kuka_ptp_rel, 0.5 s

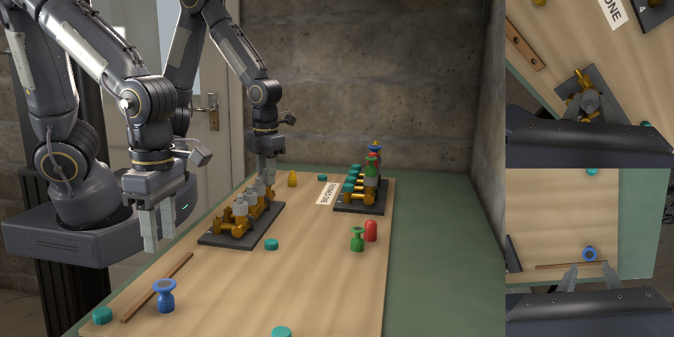R joints -22 8 -41 117 -17 51 -9, 348 -336 145, 0 0 -100, 1 -100 0, 46. L joints -37 26 -28 120 -12 42 72, 373 152 102, 0 0 -100, 79 -61 0, 33. Torso joints 511. Base. Camera 715 -909 447, -32 91 -27, 94 33 -3

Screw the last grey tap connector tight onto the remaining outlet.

L: PTP_REL {A1 12.56, A2 -1.66, A3 15.36, A4 -0.10, A5 -9.48, A6 1.81, A7 -54.99}
L: GRIP(1.5)
